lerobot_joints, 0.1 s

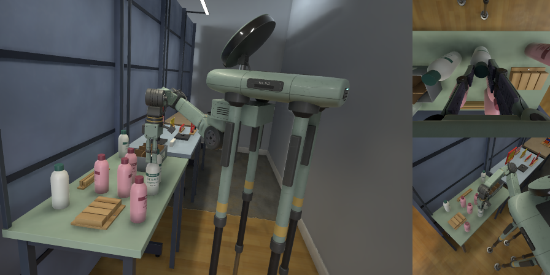R joints 17 108 -66 135 -60 93 -85, 391 251 164, 0 0 -100, -45 89 0, 28. Torso joints 608. Base. Camera -289 957 517, 51 -83 -25, -84 -54 9
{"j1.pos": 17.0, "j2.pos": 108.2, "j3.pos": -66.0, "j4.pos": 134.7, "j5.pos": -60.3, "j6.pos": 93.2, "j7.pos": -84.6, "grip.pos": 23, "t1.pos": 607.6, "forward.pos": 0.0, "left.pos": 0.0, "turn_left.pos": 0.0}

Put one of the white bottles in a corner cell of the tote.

{"j1.pos": 17.0, "j2.pos": 109.2, "j3.pos": -63.4, "j4.pos": 133.0, "j5.pos": -57.9, "j6.pos": 94.9, "j7.pos": -85.0, "grip.pos": 18, "t1.pos": 607.6, "forward.pos": -0.1, "left.pos": 0.0, "turn_left.pos": 0.0}
